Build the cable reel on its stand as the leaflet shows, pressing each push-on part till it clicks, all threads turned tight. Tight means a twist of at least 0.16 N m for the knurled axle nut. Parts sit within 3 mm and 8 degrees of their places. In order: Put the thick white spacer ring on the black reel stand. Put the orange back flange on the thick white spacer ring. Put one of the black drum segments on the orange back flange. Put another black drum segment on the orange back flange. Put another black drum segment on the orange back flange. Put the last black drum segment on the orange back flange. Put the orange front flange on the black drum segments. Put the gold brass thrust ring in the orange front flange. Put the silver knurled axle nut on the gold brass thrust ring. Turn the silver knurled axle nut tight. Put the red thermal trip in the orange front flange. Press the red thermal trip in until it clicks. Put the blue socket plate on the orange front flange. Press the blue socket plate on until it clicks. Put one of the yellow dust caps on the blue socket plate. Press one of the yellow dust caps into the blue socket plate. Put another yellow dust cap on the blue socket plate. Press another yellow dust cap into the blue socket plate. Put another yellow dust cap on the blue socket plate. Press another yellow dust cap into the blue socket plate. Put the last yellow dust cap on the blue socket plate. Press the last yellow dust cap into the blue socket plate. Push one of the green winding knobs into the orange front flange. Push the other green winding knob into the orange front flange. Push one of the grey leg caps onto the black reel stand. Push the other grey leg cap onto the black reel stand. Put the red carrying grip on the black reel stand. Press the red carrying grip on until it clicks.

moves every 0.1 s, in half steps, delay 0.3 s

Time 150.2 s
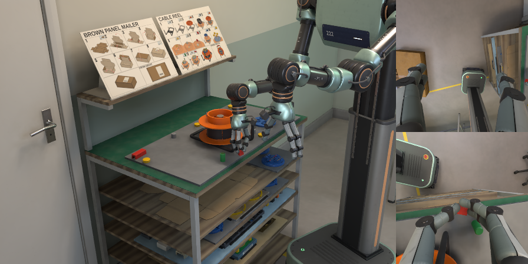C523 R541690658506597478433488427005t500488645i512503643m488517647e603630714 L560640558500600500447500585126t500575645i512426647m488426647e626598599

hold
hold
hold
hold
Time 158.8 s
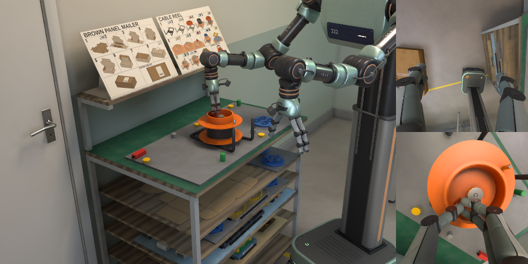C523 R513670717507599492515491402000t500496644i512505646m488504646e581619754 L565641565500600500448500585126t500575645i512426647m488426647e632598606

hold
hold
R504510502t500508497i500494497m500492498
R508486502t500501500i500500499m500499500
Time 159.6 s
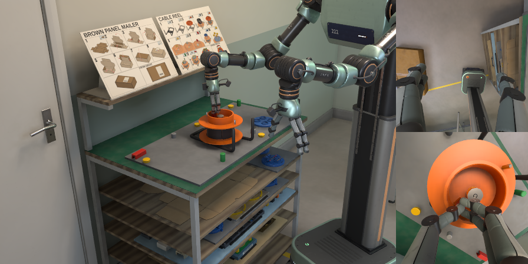C523 R514670717508599493516492402000t500496644i512505645m488504646e582620754 L565641565500600500448500585126t500575645i512426647m488426647e632597606

R607496569502472504500t500489500i500511500m500511500
R603510567502472502500t500482500i500518500m500518500
R599526563502472502500t500476500i500524500m500524500
R599540563502472502500t500474500i500527500m500527500
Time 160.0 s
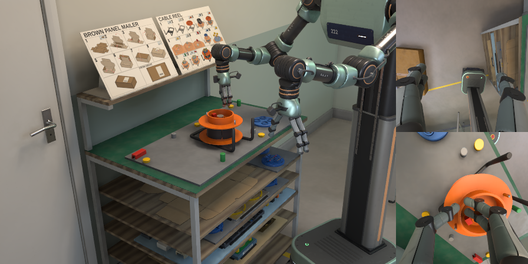C523 R529664727506600496529494405008t500487645i512512646m488512647e589620769 L565640565500600500448500585126t500575645i512426647m488426647e632598606

R595550559502472504500t500473500i500528500m500528500
R593558559502474504500t500473500i500528500m500528500
R593562559500474504500t500473500i500526500m500528499
R591562557500474504500t500481500i500520500m500517500
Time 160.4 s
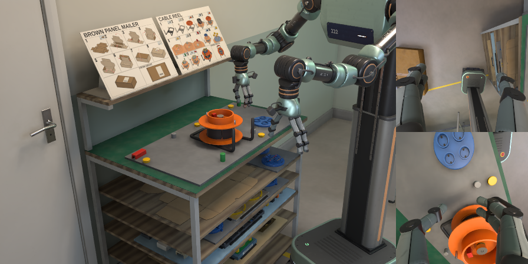C523 R549671741504600499548497412063t500459645i512539647m488539647e602610796 L565641565500600500448500585126t500575645i512426647m488426647e632597606

R585560553500474502500i500513499m500513499
R569548545500478502500t500495500
R544528529
R518508510502496500500
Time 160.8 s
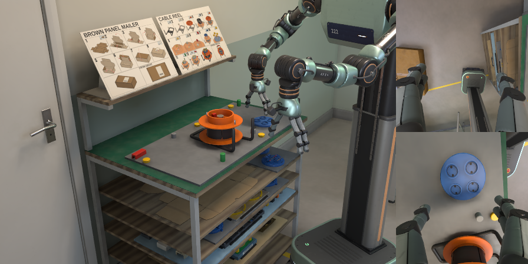C523 R568684753501600499564499423124t500429646i512571647m488570647e611595810 L565641565500600500448500585126t500575645i512426647m488426647e632597606

hold
hold
hold
hold
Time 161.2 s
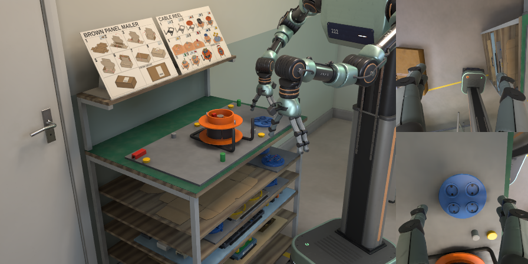C523 R575690758500600500570500429126t500425646i512574647m488575646e616592814 L565641565500600500448500585126t500575645i512426647m488426647e632597606

hold
R502526500500500502500
R500552500
R502554498
R502542498
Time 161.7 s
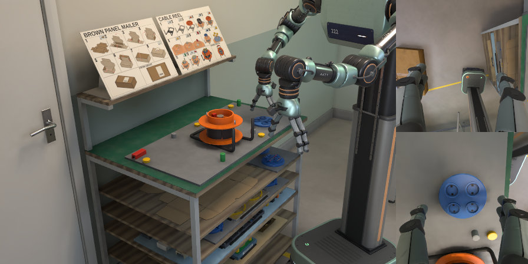C523 R575690758501600500570500429126t500425646i512574647m488575646e616592813 L565641565500600500448500585126t500575645i512426647m488426647e632597606

R502522498
R502508500
hold
Rt500504500i500496500m500495500
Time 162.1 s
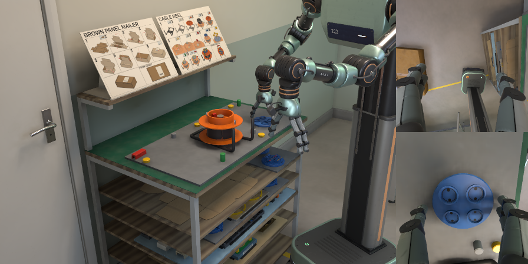C523 R575700757500600500570500429126t500425646i512574646m488575646e626605806 L565641565500600500448500585126t500575645i512426647m488426647e632597606

Rt500512500i500488500m500487500
Ri500488500
Rt500509499i500490499m500490499
Rt500503501i500498501m500498501
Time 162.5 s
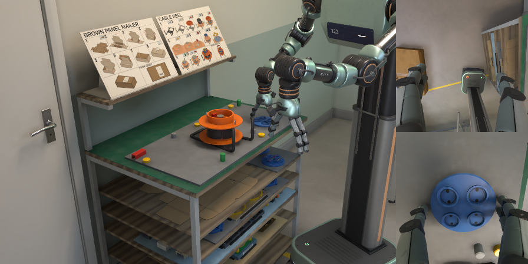C523 R575701757500600500570500429126t500426646i512573647m488573647e627606805 L565641565500600500448500585126t500575645i512426647m488426647e632597606

Rt500515504i500490503m500490503
Rt500527505i500481504m500481504
Rt500530504i500477504m500477504
Rt500531502i500475502m500475502
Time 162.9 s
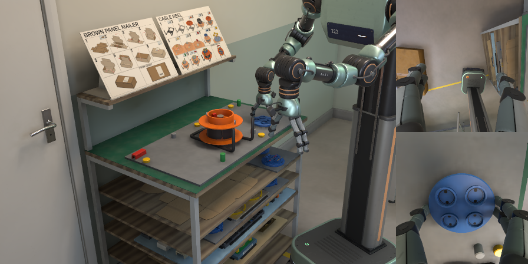C523 R575701757500600500570500429115t500432645i512564646m488564646e627606805 L565641565500600500448500585126t500575645i512426647m488426647e632597606

Rt500531501
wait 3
R494474492498508500500
R482448482498520500500
R462428468500536500500
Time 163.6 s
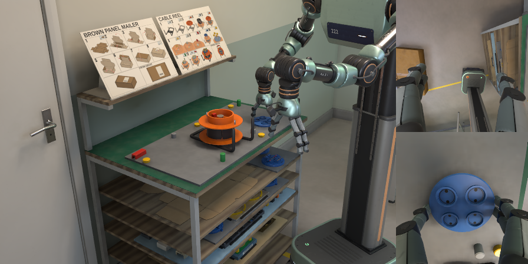C523 R575701757500600500570500429112t500434646i512563647m488563647e627606805 L565641565500600500448500585126t500575645i512426647m488426647e632597606

R447420455500550500500
R439414447500558500500
R437412443500562500500
R435414443500562500500
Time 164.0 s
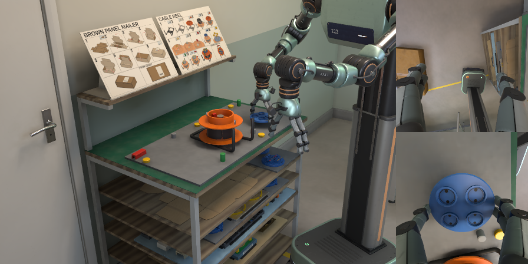C523 R571692754500600500559500419112t500434646i512563647m488563647e621602808 L565641565500600500448500585126t500575645i512426647m488426647e632597606

R435422443500560500500
R429434439500562500500
R423450433500564500500
R417466427500562500500
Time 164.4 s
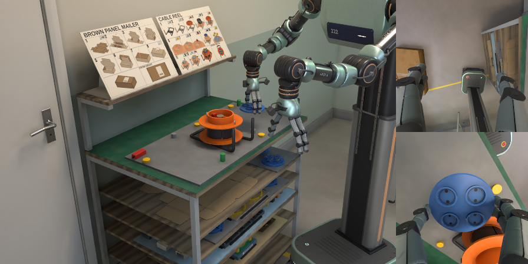C523 R557675742500600500520500402112t500434646i512563647m488563647e609606802 L565641565500600500448500585126t500575645i512426647m488426647e632597606

R415478425500560500500
R411488421500562502500
R417496427502558502500
R431502437502548502500
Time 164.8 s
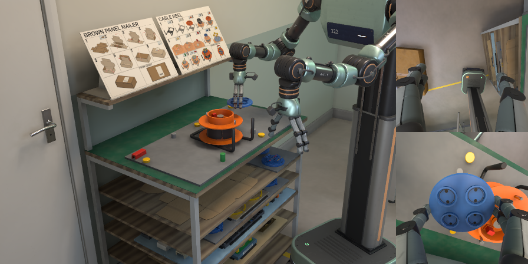C523 R540664729500600500475500403112t500434646i512563647m488563647e600620780 L565641565500600500448500585126t500575645i512426647m488426647e632597606

R453506457500532502500
R474506480500518502500
hold
R502498502
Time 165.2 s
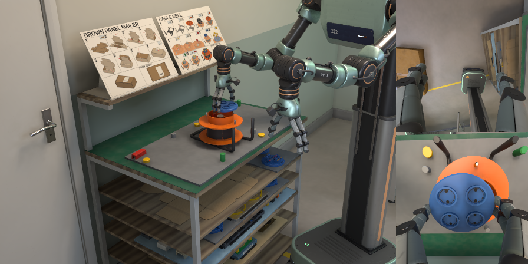C523 R523663713501600500438501422112t500434646i512563647m488563647e589624753 L565641565500600500448500585126t500575645i512426647m488426647e632598606

hold
hold
hold
hold
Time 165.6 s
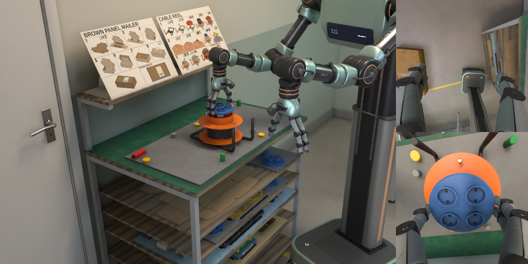C523 R519664710501600500432501427112t500434646i512563647m488563647e587624748 L565641565500600500448500585126t500575645i512426647m488426647e632598606

hold
R502498502
hold
hold
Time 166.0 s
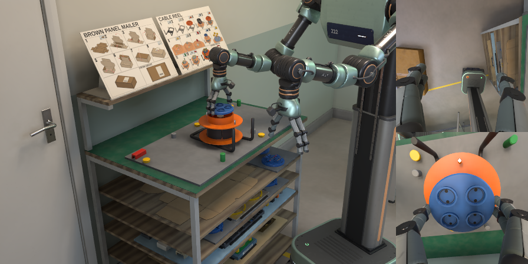C523 R519665710500600500432501427112t500434646i512563647m488563647e587624748 L565641565500600500448500585126t500575645i512426647m488426647e632598606

hold
R500506500
R500516502500500498500
R500518502
R502514500
R502508500
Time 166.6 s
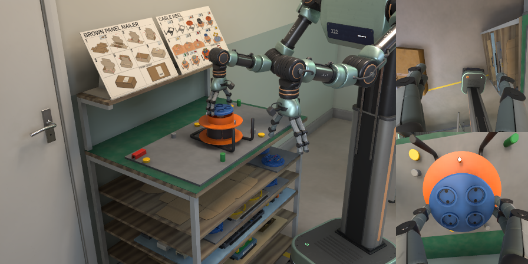C523 R519666710500600500432501427112t500434646i512563647m488563647e587624748 L565641565500600500448500585126t500575645i512426647m488426647e632598606

R504502500
Rt500533502i500476502m500477502
hold
Rt500524503i500482502m500482502
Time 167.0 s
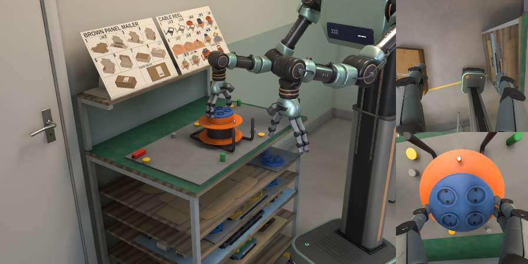C523 R519669710501600500432501427112t500434646i512563647m488563647e587624748 L565641565500600500448500585126t500575645i512426647m488426647e632598606

Rt500508502i500494501m500494501
Rt500499500i500501500m500501500
Rt500498500i500502500m500502500
Rt500497500i500503500m500503500
Rt500497500i500504500m500504500
Rt500496500i500504500m500504500
Rm500503500
Rt500499500
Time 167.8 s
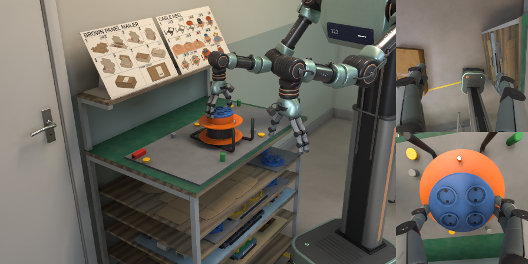C523 R519669711501600500432501427118t500431646i512566647m488566647e587624748 L565641565500600500448500585126t500575645i512426647m488426647e632598606

Ri500501500m500501500
R502494500
R502478500
R502464500t500505500i500495500m500495500
R502470502t500512500i500487500m500488500
R504488502t500512500i500488500m500488500
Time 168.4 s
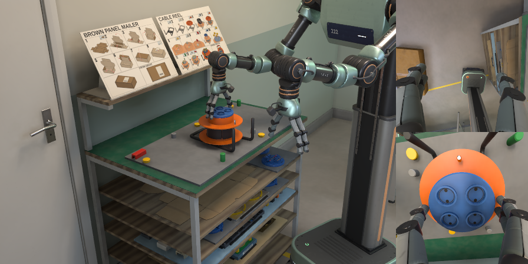C523 R519669710501600500432501427126t500427645i512571646m488571646e587624748 L565641565500600500448500585126t500575645i512426647m488426647e632598606

Rt500509500i500488500m500489500
Rt500506500i500495500m500490500
R502498500500498502500t500505500i500495500m500495500
Rt500505500i500495500m500495500
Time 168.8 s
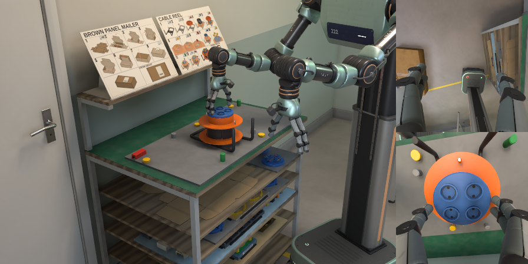C523 R519664711501600500432501427105t500438646i512560647m488561647e586623748 L565641565500600500448500585126t500575645i512426647m488426647e632598606

R504498500t500498500i500497500m500498500
Rt500507501i500490500m500489500
Rt500503500i500499500m500499500
Rt500504500i500497500m500498500
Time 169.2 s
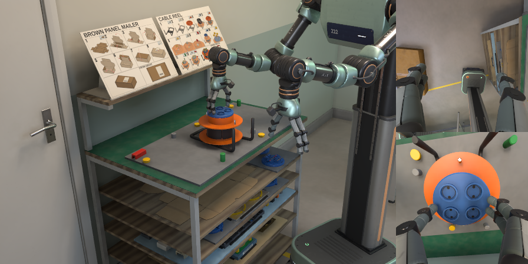C523 R519664710500600500432501426091t500445646i512553647m488552647e586624748 L565641565500600500448500585126t500575645i512426647m488426647e632598606

R504500500498500502500t500500499i500503500m500504500
R504502500
R502510502
R502520502
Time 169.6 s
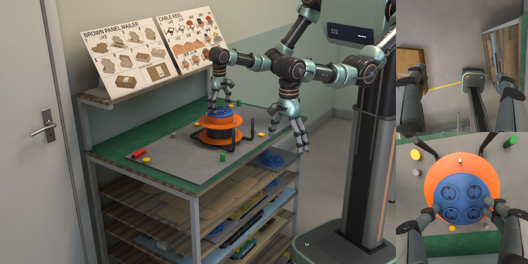C523 R519664710500600500432501426083t500449646i512548647m488548647e587624748 L565641565500600500448500585126t500575645i512426647m488426647e632598606

R504528500
R504538502
R504538502
R502538502t500501501
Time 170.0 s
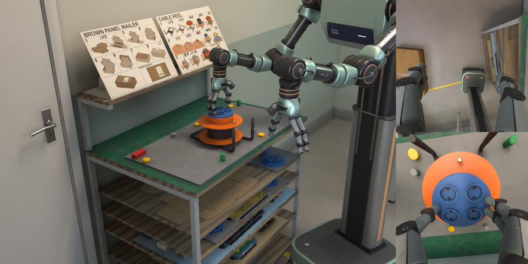C523 R519665710499600499433499426085t500448645i512550647m488550647e587624749 L565640565500600500448500585126t500575645i512426647m488426647e632597606

Ri500502501m500502500
Rt500502501
R504534504t500501501i500505501m500506501
R504514506t500499502i500509501m500509501
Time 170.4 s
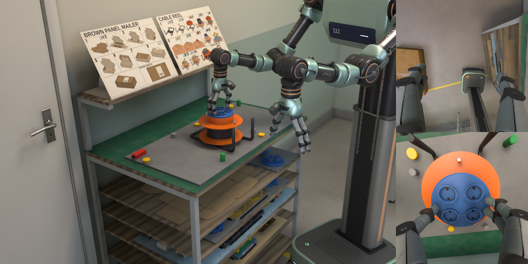C523 R519666710498600500433499426085t500447645i512549646m488549646e587624748 L566640565500600500448500585126t500575645i512426647m488426647e632597606

R504492508500504498500i500510501m500510501
R496472516498516498500t500496501i500509500m500510500
R486456532498532498500i500502500
R471464560494556498500t500499499i500498499m500498499
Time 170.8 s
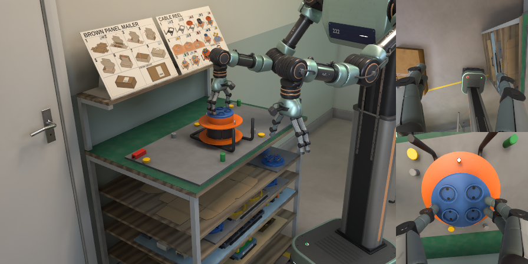C523 R519665710499600500433499426086t500448645i512551647m488550647e587624748 L566641565500600500448500585126t500575645i512426647m488426647e632597606

R457486587492576496500t500506499i500497500m500497500
R447508603490590496500t500512499i500489500m500489500
R443524605490596498500t500509500i500488500m500488500
R449548593490598500500t500505500i500488500m500488500
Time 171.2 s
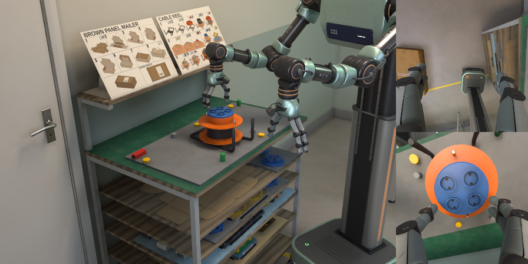C523 R515660716501600498417499444096t500445646i512557647m488559647e583620755 L565641565500600500448500585126t500575645i512426647m488426647e632598606

R455570583490598502500t500502500i500488500m500488500
R461584574492596504500t500503500i500488500m500488500
R465588568492592506500t500505500i500488500m500488500
R471584558494582506500t500507500i500495500m500495500
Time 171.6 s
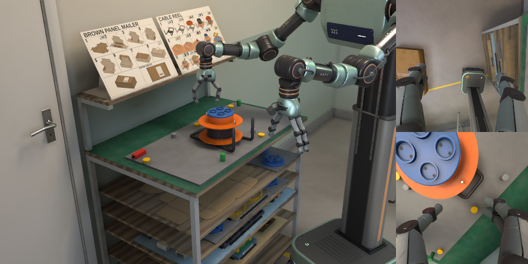C523 R503665738499600491400500508074t500454646i512545647m488546647e579612771 L565640566500600500448500585126t500575645i512426647m488426647e632598606

R475576550496572506500t500511500i500495500m500495500
R486542526498542504500t500503500
Rt500510498i500489498m500489498
R504498498t500502500i500499500m500499500
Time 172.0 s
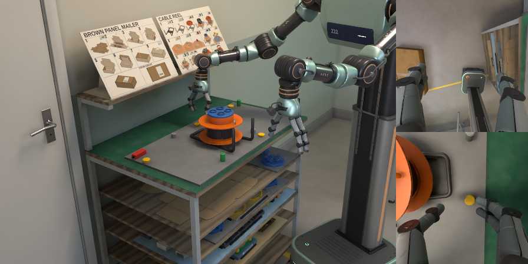C523 R495684752490599488427501568057t500459646i512533647m488534647e578611772 L565641565500600500448500585126t500575645i512426647m488426647e632598606

Rt500512498i500493499m500493499
Rt500501501i500504501m500503501
hold
Rt500496501
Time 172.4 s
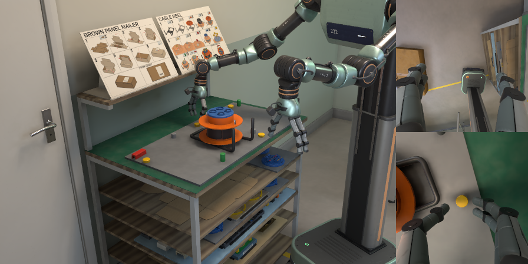C523 R492689756486598489441501581041t500468645i512526646m488527646e578611770 L565641565500600500448500585126t500575645i512426647m488426647e632598606

Ri500502500
hold
hold
R504496498
